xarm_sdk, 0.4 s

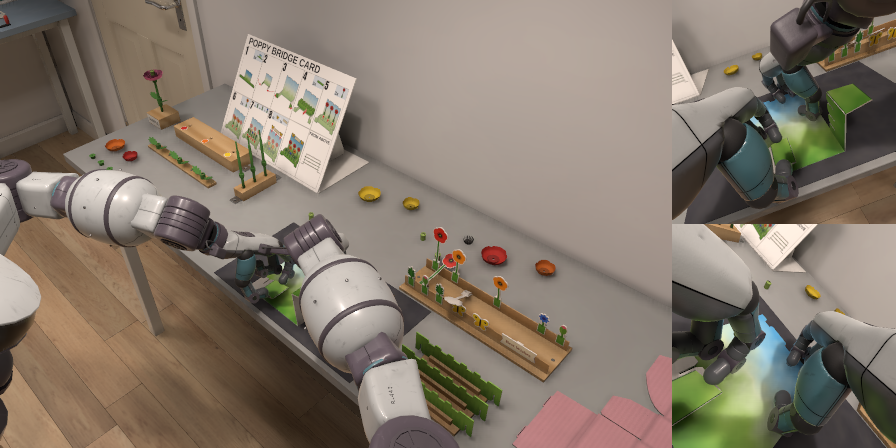R 750 233 1, 2 2 -100, 75 66 3, 25, tips 24 27 133, 25 90 135, 9 55 93. L 627 254 24, 7 -28 -96, -97 -24 0, 16, tips 25 -35 133, 25 -87 135, 9 -56 79. Base. Camera 322 -577 922, 37 67 -64, 85 -52 -4
right.set_servo_cartesian([749.7, 232.7, 1.1, 178.5, -0.1, 131.3])
right.set_gripper_position(179)
right.move_thumb(23.9, 26.7, 133.1)
right.move_index(24.7, 89.7, 135.0)
right.move_middle(8.9, 54.7, 92.8)
left.set_servo_cartesian([626.8, 254.5, 24.3, 179.9, -16.8, -76.0])
left.set_gripper_position(111)
left.move_thumb(24.6, -35.5, 132.7)
left.move_index(25.1, -86.9, 135.0)
left.move_middle(8.9, -55.9, 79.4)
base.move(0.0, 0.0, 0.0)

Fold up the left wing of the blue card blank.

right.set_servo_cartesian([750.0, 232.7, -2.2, 178.7, -0.1, 131.3])
right.set_gripper_position(189)
right.move_thumb(23.6, 26.5, 133.3)
right.move_index(23.9, 91.6, 136.1)
right.move_middle(8.9, 54.7, 93.0)
left.set_servo_cartesian([627.0, 256.4, 28.0, 179.9, -15.4, -76.5])
left.set_gripper_position(5)
left.move_thumb(24.1, -40.0, 131.5)
left.move_index(26.1, -81.3, 132.9)
left.move_middle(8.9, -55.9, 79.3)
base.move(0.1, 0.0, 0.0)
